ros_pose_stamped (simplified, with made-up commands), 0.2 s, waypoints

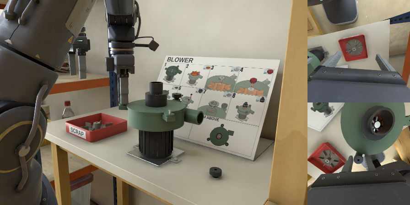R 420 -33 160, 0 0 -100, -51 -86 0, 36. L 417 205 211, 0 0 -100, 24 97 0, 110. Base. Camera -8 -564 304, 70 68 -23, 69 -72 0
right_pose: {position: {x: 0.4198, y: -0.0331, z: 0.1603}, orientation: {x: -0.965, y: 0.262, z: 0.002, w: 0.000}}
right_gripper: {position: 0.0359}
left_pose: {position: {x: 0.4173, y: 0.2053, z: 0.2107}, orientation: {x: 0.123, y: 0.992, z: -0.002, w: 0.002}}
left_gripper: {position: 0.1096}
base: {forward: 0.0000, left: 0.0000, turn_left: 0.000}

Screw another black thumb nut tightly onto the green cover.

right_pose: {position: {x: 0.4197, y: -0.0327, z: 0.1605}, orientation: {x: -0.977, y: 0.215, z: -0.002, w: -0.001}}
right_gripper: {position: 0.0000}
left_pose: {position: {x: 0.4175, y: 0.2056, z: 0.2106}, orientation: {x: 0.123, y: 0.992, z: -0.002, w: 0.002}}
